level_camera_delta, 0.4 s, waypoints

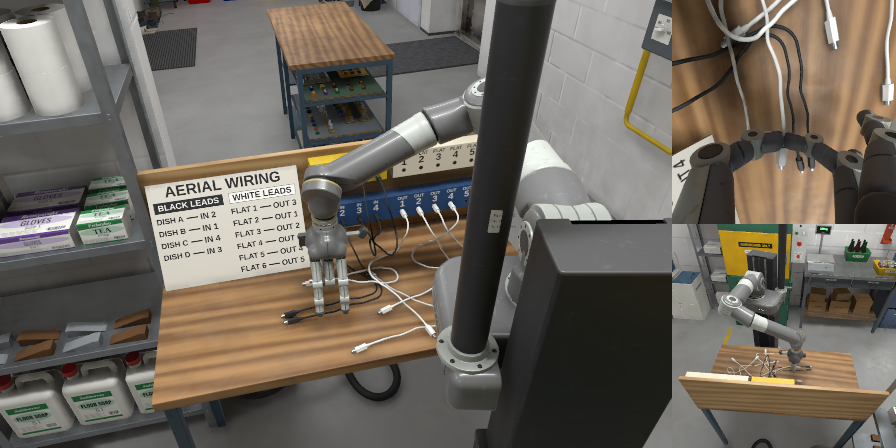R -57 873 944, 0 100 -2, 10 -2 -99, 0, tips 0 -12 158, 30 102 173, 0 9 160, -30 102 173. Base. Camera 944, -3 59 80, 100 4 0

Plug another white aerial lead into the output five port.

R506391494479527500500t500513491i500496502m500479487r500496502 B500500500
